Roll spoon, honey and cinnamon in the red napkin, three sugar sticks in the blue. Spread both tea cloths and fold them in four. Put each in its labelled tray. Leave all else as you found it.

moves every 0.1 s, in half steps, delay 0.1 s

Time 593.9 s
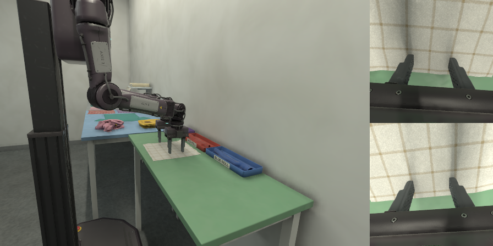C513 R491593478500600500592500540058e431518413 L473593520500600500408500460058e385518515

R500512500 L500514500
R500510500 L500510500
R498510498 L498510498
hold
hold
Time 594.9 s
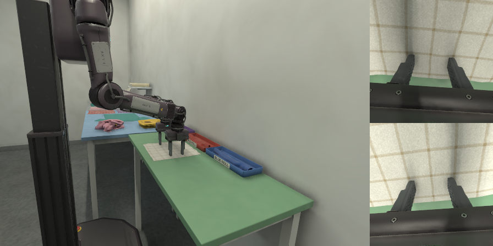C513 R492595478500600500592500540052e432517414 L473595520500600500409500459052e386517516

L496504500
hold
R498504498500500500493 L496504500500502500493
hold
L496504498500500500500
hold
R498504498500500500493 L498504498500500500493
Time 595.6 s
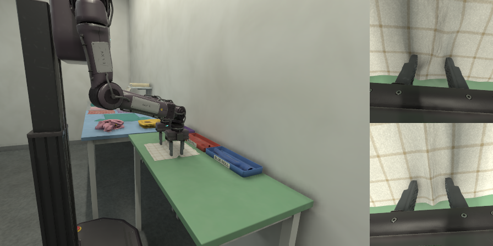C513 R492595478500600500592500540045e432517414 L473595520500600500409500459045e386517516

hold
hold
hold
R498504498500500500494 L496504500500500500494
hold
R498504498500500500497 L496504500500500500497
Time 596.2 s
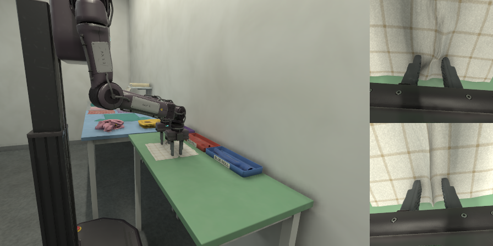C513 R492595478500600500592500540033e432517414 L473595520500600500409500459033e386517516

hold
R498504498500500500496 L496504500500500500496
hold
R498504498500500500497 L498504498500500500497
hold
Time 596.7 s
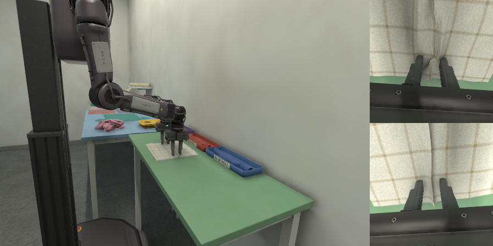C513 R492595478500600500592500540024e432517414 L473595520500600500409500459024e386517516

R498504498500500500496 L498504500500500500495
hold
R498504498500500500497
hold
R498504498500500500495 L496504498500500500493
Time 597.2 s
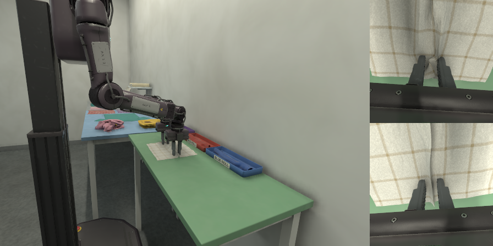C513 R492595478500600500592500540018e432517414 L473595520500600500409500459019e386517516

hold
hold
hold
R498504498500500500494 L496504500500502500495
hold
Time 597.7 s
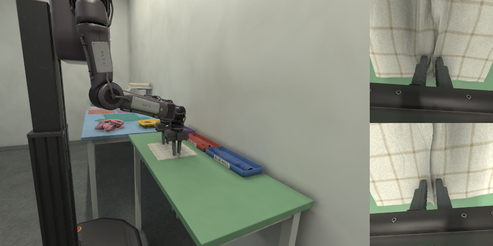C513 R492595478500600500592500540007e432517414 L473595520500600500409501460007e386517516

hold
hold
R498504498500500500495
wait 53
L498502500
R498502498 L498500500
R498500498
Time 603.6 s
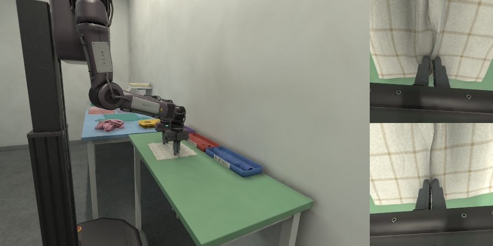C513 R492595478500600500592500540002e432518414 L473595520500600500408500460007e386517516

R498498498 L496498498500500500495
hold
L498498500
R498496498 L498496500
hold
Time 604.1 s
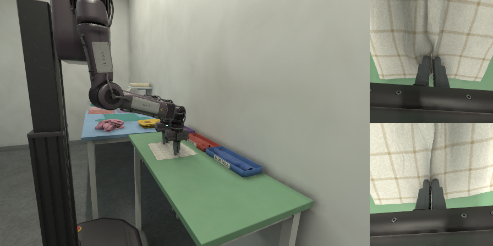C513 R492595478500600500592500540002e432518413 L473595520500600500408500460006e385517516

R498496498 L498496498
R498496498 L498494500
hold
R498498500
hold
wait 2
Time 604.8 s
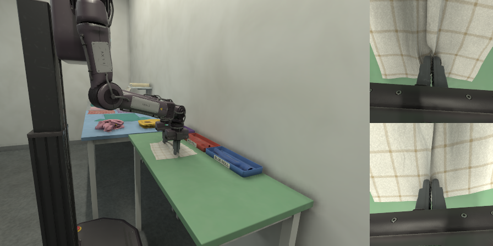C513 R492594478500600500592500540002e431518413 L473594520500600500408500460003e385517516

hold
R498484498 L500486498
R500470498 L500472498500498500500
R500466498 L498466498
R498468500 L498466500
R498466500 L498466500
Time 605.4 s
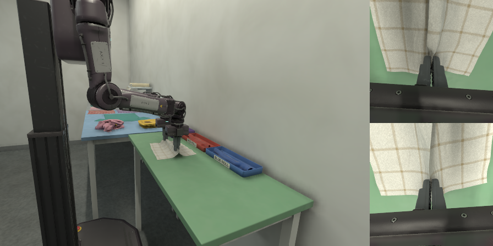C513 R492587478500600500592500540002e430518413 L473587520500600500409500459003e384518514

R500466500 L498466500
R502464500502498498500 L500464500502500498500
R502462502504498494500 L502462502504500494500
R502462502504500492500 L504462504504500492500
R504460504504500492500 L504460504504498492500
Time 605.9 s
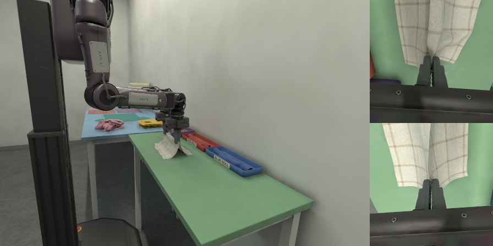C513 R492577478504600502591495541002e428518411 L474578521504600502409504459003e382518514

R506460506504498492500 L506460506504498492500
R508464508502498492500 L508464506504500492500
R510468508502500492500 L508468506504500492500
R512472508504500490500 L508472508504500490500
R516476510506500486500 L514476512506500486500
